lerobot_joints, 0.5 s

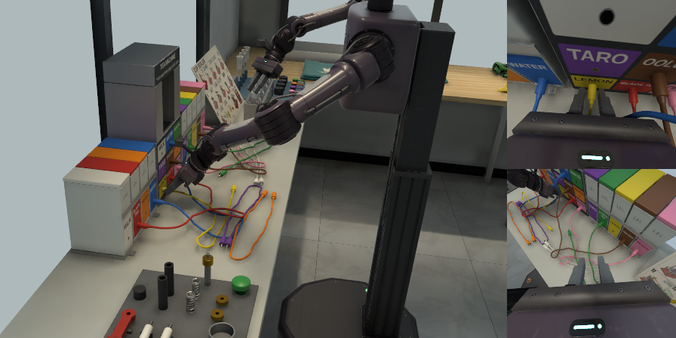R joints 49 100 -65 122 -35 15 68, 442 -301 1014, 43 51 -74, 76 -64 0, 24. L joints 60 39 -96 83 -18 -42 107, 625 168 818, 67 0 -74, 0 -100 0, 24. Torso joints 785. Base. Camera 184 1608 1620, 11 -89 -44, -99 -15 5
{"right_j1.pos": 48.6, "right_j2.pos": 99.7, "right_j3.pos": -64.8, "right_j4.pos": 122.5, "right_j5.pos": -34.7, "right_j6.pos": 14.6, "right_j7.pos": 68.0, "right_grip.pos": 22, "left_j1.pos": 59.8, "left_j2.pos": 39.0, "left_j3.pos": -96.1, "left_j4.pos": 83.1, "left_j5.pos": -18.0, "left_j6.pos": -41.5, "left_j7.pos": 107.0, "left_grip.pos": 22, "t1.pos": 784.5, "forward.pos": 0.0, "left.pos": 0.0, "turn_left.pos": 0.0}

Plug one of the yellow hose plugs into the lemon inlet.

{"right_j1.pos": 48.7, "right_j2.pos": 99.9, "right_j3.pos": -64.7, "right_j4.pos": 122.7, "right_j5.pos": -34.7, "right_j6.pos": 14.7, "right_j7.pos": 68.1, "right_grip.pos": 22, "left_j1.pos": 61.8, "left_j2.pos": 43.5, "left_j3.pos": -96.5, "left_j4.pos": 91.5, "left_j5.pos": -20.8, "left_j6.pos": -44.3, "left_j7.pos": 109.2, "left_grip.pos": 22, "t1.pos": 783.6, "forward.pos": 0.2, "left.pos": 0.0, "turn_left.pos": 0.0}
